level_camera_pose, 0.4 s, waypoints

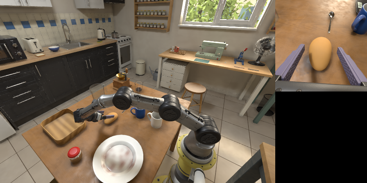R -212 595 608, 37 62 69, 88 0 -47, 80. Camera 676, 0 55 83, 100 0 0
R447649402537562569588500453080

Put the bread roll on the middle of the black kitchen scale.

R449655404537562569588500453080
